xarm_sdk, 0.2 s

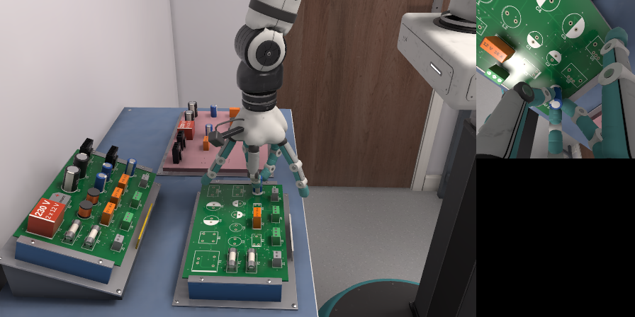R 457 144 59, 0 0 -100, -17 -99 0, 12, tips 0 -15 146, 95 -31 143, 8 11 146, -8 11 146, -89 -29 145. Base. Camera 455 846 516, 5 -86 -51, -100 -5 -1
arm.set_servo_cartesian([457.3, 144.2, 59.4, 179.9, -0.1, -9.7])
arm.set_gripper_position(66)
arm.move_thumb(0.0, -14.8, 145.8)
arm.move_index(94.7, -30.8, 143.3)
arm.move_middle(8.4, 11.5, 146.2)
arm.move_ring(-8.1, 10.8, 146.1)
arm.move_little(-89.3, -29.2, 145.2)
base.move(0.0, 0.0, 0.0)

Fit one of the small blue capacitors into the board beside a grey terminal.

arm.set_servo_cartesian([457.9, 144.2, 57.5, 179.9, -0.1, -9.7])
arm.set_gripper_position(0)
arm.move_thumb(0.0, -14.8, 144.8)
arm.move_index(95.7, -30.8, 143.3)
arm.move_middle(8.4, 10.5, 146.2)
arm.move_ring(-8.1, 9.8, 146.1)
arm.move_little(-89.2, -29.3, 145.2)
base.move(-0.1, -0.2, 0.0)
